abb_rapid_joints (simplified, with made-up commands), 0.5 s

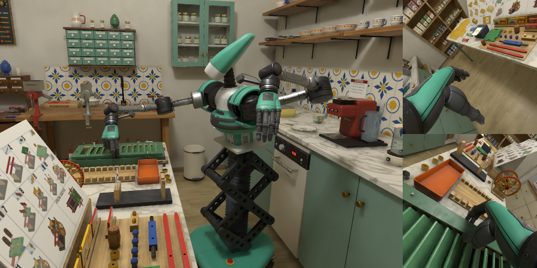R joints 85 13 -67 43 98 -73 -54, 640 -31 918, -5 2 -100, 21 98 1, 28, tips 14 25 124, 23 68 126, 6 68 125, -10 43 56, -22 42 51. L joints 77 143 -50 125 93 -75 47, 235 567 1130, 1 0 -100, -57 -82 -1, 96, tips 15 12 123, 21 -106 124, 4 -106 125, -13 -107 122, -28 -104 102. Torso joints 232. Base. Camera 779 1340 1366, -38 -89 -25, -92 39 2
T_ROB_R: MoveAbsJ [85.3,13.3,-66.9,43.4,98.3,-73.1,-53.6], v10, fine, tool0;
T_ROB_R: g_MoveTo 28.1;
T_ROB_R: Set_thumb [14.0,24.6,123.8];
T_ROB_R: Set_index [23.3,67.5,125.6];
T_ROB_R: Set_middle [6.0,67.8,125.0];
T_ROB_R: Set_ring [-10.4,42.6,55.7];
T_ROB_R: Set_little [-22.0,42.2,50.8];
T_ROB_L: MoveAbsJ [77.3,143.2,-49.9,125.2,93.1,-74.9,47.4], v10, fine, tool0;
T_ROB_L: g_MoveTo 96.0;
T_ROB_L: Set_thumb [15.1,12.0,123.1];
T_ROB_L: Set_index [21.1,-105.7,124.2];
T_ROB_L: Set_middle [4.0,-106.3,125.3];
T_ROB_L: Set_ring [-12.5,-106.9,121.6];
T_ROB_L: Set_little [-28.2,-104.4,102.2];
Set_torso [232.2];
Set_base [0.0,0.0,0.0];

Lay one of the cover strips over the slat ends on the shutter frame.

T_ROB_R: MoveAbsJ [85.5,12.0,-66.8,40.5,98.5,-74.0,-54.7], v30, fine, tool0;
T_ROB_R: g_MoveTo 14.2;
T_ROB_R: Set_thumb [14.6,30.0,122.8];
T_ROB_R: Set_index [23.4,65.0,125.1];
T_ROB_R: Set_middle [5.6,65.3,124.4];
T_ROB_R: Set_ring [-10.6,42.9,55.6];
T_ROB_R: Set_little [-21.5,41.8,51.0];
